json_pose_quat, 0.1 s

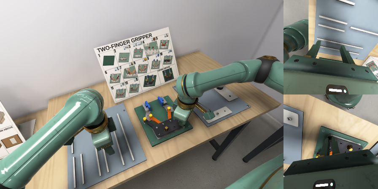R 402 -56 46, 0 0 -100, -53 85 0, 9. L 421 247 100, 0 1 -100, 100 -1 0, 64. Base. Camera 161 178 556, 67 -20 -72, -39 -92 -10
{"right": {"position": [0.402, -0.056, 0.046], "rotation": [0.001, 0.276, -0.961, -0.001], "gripper": 0.009}, "left": {"position": [0.421, 0.247, 0.100], "rotation": [0.001, -0.710, -0.705, -0.003], "gripper": 0.064}, "base": [0.000, 0.000, 0.000]}

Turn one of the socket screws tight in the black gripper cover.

{"right": {"position": [0.403, -0.057, 0.046], "rotation": [0.001, 0.022, -1.000, -0.001], "gripper": 0.000}}
